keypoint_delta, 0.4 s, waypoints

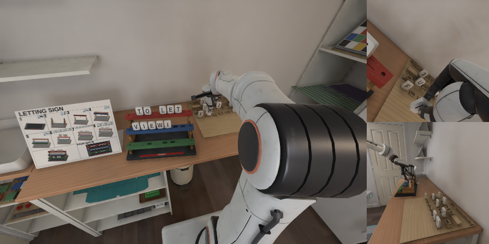R 152 483 670, 19 97 16, -15 -13 98, 0, tips 21 52 176, 23 81 178, 9 63 92, -15 60 82, -31 58 74. Base. Camera 677, 0 66 75, 100 0 0

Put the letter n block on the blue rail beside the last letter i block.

R401490420499501500500501500t501506499i501496499m500500500r500500500l501500500 B500500500
